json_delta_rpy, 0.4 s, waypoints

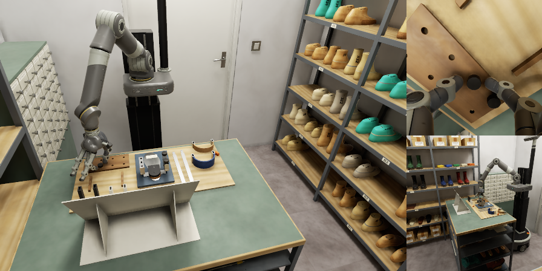R 528 -258 42, 0 0 -100, 70 -71 0, 35, tips 0 -30 176, 30 125 157, 0 28 178, -30 125 157. Base. Camera 1594 -71 858, -80 25 -55, 27 96 4

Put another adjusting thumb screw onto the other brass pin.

{"arm": {"position": {"x": 0.6, "y": -0.6, "z": -0.2}, "rotation": {"roll": -0.4, "pitch": 0.3, "yaw": -0.1}, "grip": 0.15, "thumb": {"thumb_x": 0.0, "thumb_y": 6.0, "thumb_z": 0.0}, "index": {"index_x": 0.0, "index_y": 0.0, "index_z": 0.2}, "middle": {"middle_x": 0.0, "middle_y": -6.0, "middle_z": 0.0}, "ring": {"ring_x": 0.0, "ring_y": -0.1, "ring_z": 0.1}}, "base": {"forward": -0.2, "left": 0.0, "turn_left": 0.0}}
